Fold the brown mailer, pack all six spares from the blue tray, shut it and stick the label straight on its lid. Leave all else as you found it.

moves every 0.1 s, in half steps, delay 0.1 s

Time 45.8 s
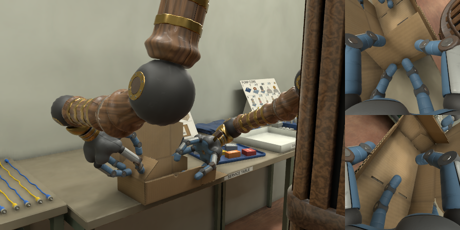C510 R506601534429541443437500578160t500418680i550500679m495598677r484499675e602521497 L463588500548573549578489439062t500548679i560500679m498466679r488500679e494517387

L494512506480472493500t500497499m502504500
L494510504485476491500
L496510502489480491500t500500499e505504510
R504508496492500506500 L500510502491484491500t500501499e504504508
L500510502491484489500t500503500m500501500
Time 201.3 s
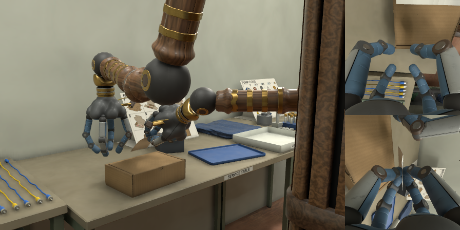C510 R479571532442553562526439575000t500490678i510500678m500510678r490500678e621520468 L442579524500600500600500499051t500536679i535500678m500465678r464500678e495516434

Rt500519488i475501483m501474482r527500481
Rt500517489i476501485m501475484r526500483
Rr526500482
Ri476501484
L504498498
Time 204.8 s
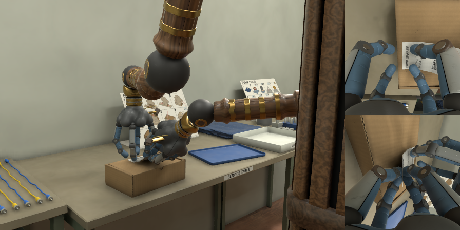C510 R480587529446563556521445581000t500491678i511500679m501510679r490501678e618521470 L463590547501600500600499498051t500535678i535500678m500465678r464500678e494511448

Rt500492500i506500501m500506501r494500501
Rt500493499i506500501
Rt500491500i506501501m500506501r494502501 Lr499500501
Rt500490503i506500501m500506501r494505501 Lr499500502
Rt500491505i506500501m500506501r493509501 Lt500502501
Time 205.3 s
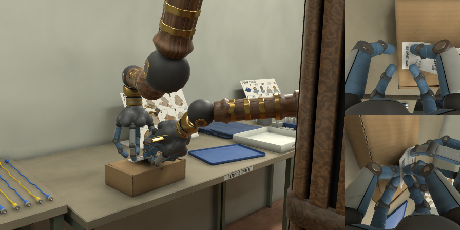C510 R480587529446563557521445581012t500484676i517500679m501516679r488497677e618521470 L463590547501600500600499498051t500535678i535500678m500465678r464500678e494511448

Rt500496505i506500500m500506500r492510501
Lt500502502
Rt500501502i502500499r499502502 Lr499500502
Rt500500503r503501501
Rt500499502r506500499
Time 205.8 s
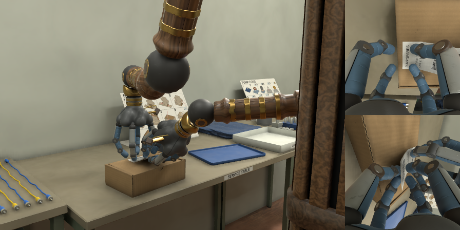C510 R480587529446563556520445581017t500486679i523500679m501522679r484501678e618521470 L463590547501600500600499498051t500536679i535500678m500465678r465500679e494511448

Rr506499499
R500500500t500498499r507499498 Lr498500501
Rt500498498r507498497 Lt500502500
hold
R502498494t500501499r497500499
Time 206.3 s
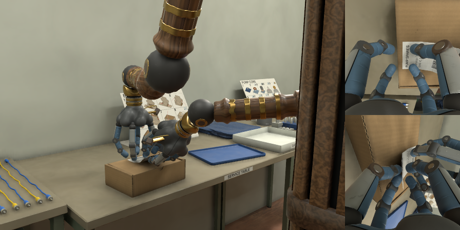C510 R481587529446563556521445581019t500484679i523500679m501523679r488501679e618521470 L463590547501600499600499498051t500536679i535500678m500465678r465500679e494511448

R507498488t500501500r494499501
R515500483r494499501 Lr497499502
R524498475r495500500
R532496468t500503500r498500499
R539492456t500506498r502501498
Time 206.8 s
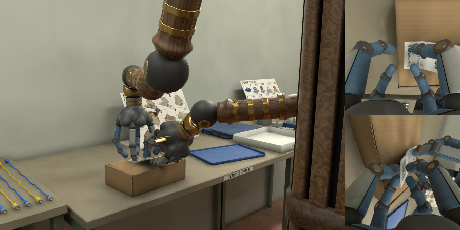C510 R483587526446563557521445581020t500483680i523500679m501523679r481500679e620520468 L463590547501600499600499498052t500537679i535500678m500465678r464502679e494511448

R534492462t500508497r504500499 Lt500500501r498497502
Rt500501499i501500500m500501500r504500500
Rt500498501m500502500 Lr498497501
Rt500496501
Ri501500500
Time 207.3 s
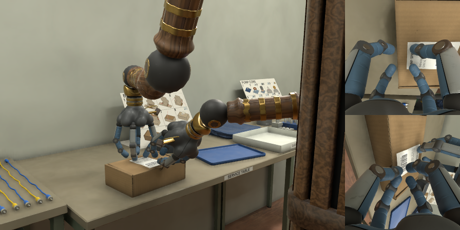C510 R488586520446563556521445581017t500487679i524500679m501524679r485500679e626519464 L463590547500600499600500499051t500535679i535500678m500465678r464500679e494510449

Lr498497502
R508496500 L500508494
R537488510496500496500 L500492492t500502501
R569478524492500494500 L505476488
R580472539491500491500 L521474477t500500499r499500500
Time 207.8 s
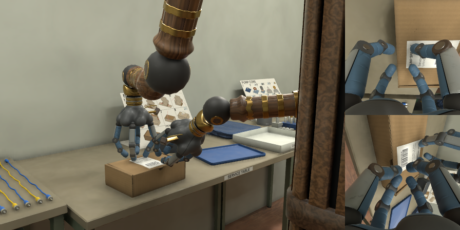C510 R493585523448565555519446582019t500485679i524500679m501524679r485500679e629518462 L463589546500600500600500499052t500537680i535500678m500465678r463498680e495511448

R577470549489500487500 L538482464500502502500t500499499r501502498
R571470558487500485500e523496509 L543490458
R566472564485500485500e513500517 L543494458
R562474566483500485500e501504518 L543508456
R562474566483502483500 L541520458
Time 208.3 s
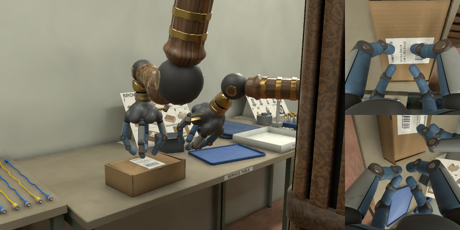C510 R514577537455577545513455588019t500485679i524500679m501524679r485500679e639515460 L473585537499600500600501498052t500536679i535500678m500465678r464500678e501516437

R564474566485502483500 L526534472
R564474566485502483500 L509542489
R562474566483500483500 L500528498
R558476564485500483500 L500520496
R536486540491502489500 Lt500499499i499500500m500501500r503500499
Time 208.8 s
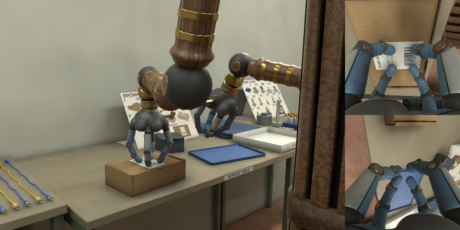C510 R532570555467589533507467594020t500485679i524500679m501524679r485500679e635517465 L477591532499600501600501498050t500536678i534500677m500466678r464500678e505518432

L500512496t500495498i494500498m500506498r508500497
L500476494t500492497i489500496m501511496r513500495
R498498498500500498500 L497436488t500490496i486500494m501515494r515500494
L474428466502498502500t500505502i507500503m500493503r493500503
L452450439504498504500t500508504
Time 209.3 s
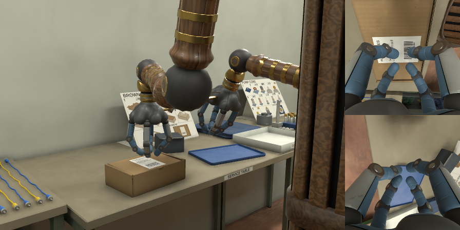C510 R534570558471591530506470595020t500485679i524500679m501524679r485500679e632518467 L476583531499600501600501498030t500527675i522500673m500477673r477500673e506519431

L438470424506500506500m500488505
L433480420506500506500
L431484420506500506500
L433484420506500508500
L433484420506500508500
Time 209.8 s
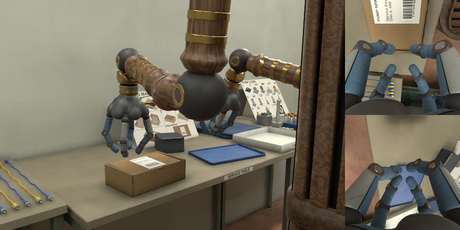C510 R535569558471591531506470595020t500485679i524500679m501524679r485500679e632518467 L458576511494600507600506498052t500536679i535500678m500465679r464500678e512521417

L433482422506500508500
L435482422506500506500
L440484426504500506500
L463492454
L487496485
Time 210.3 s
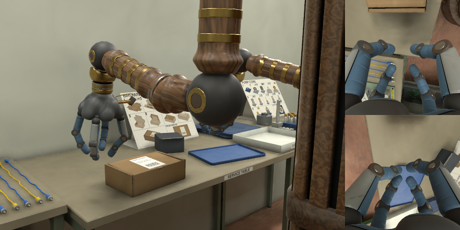C510 R535569558471591531506470595020t500485679i524500679m501524679r485500679e632518467 L441571491488599512599512498052t500536679i535500678m500464679r464500678e518522407

L500498498500498502500
hold
hold
hold
hold
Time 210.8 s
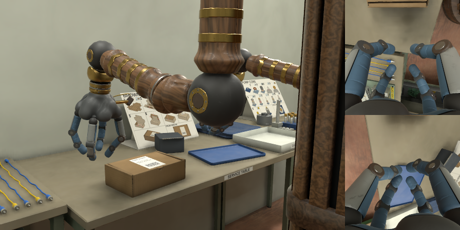C510 R535569558471591531506470595020t500485679i524500679m501524679r485500679e632518467 L440571490487598512599513499052t500536679i535500678m500464679r464500678e519522407

hold
hold
hold
hold
hold
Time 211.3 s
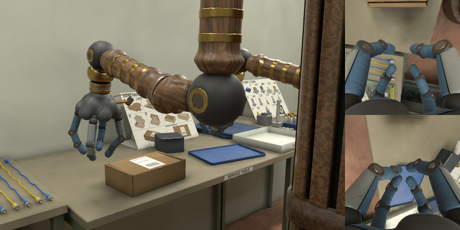C510 R535569558471591531506470595020t500485679i524500679m501524679r485500679e632518467 L440571490487598512599513499052t500536679i535500678m500464679r464500678e519522407

hold
hold
hold
hold
hold
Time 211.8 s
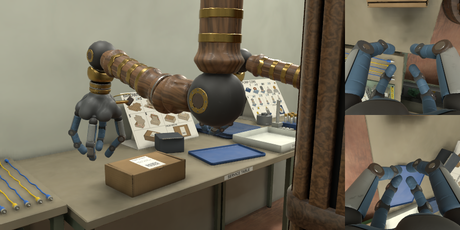C510 R535569558471591531506470595020t500485679i524500679m501524679r485500679e632518467 L440571490487598512599513499052t500536679i535500678m500464679r464500678e519522407

done
